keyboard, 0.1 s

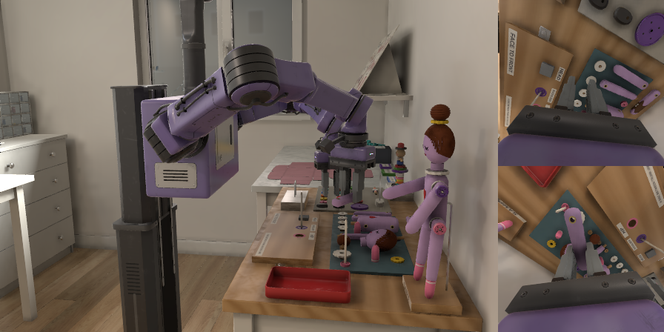R 239 282 1081, -1 100 2, -73 -2 68, 22. L 240 342 1364, -1 100 0, 100 1 7, 24. Base. Camera 438, 0 19 98, 100 2 0

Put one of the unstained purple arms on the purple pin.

R> a9 w11 q8 x22 L> f1
